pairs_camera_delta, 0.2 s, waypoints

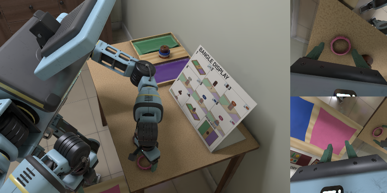R -189 278 821, 0 68 73, 48 -64 60, 40. L 6 270 1091, -1 68 73, -58 -60 55, 88. Base. Camera 1011, 1 -68 -73

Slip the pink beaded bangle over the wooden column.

R: position x=+0 y=+0 z=+0 | L: position x=-3 y=+1 z=+4 | base forward=+0 left=+0 turn_left=+0.0
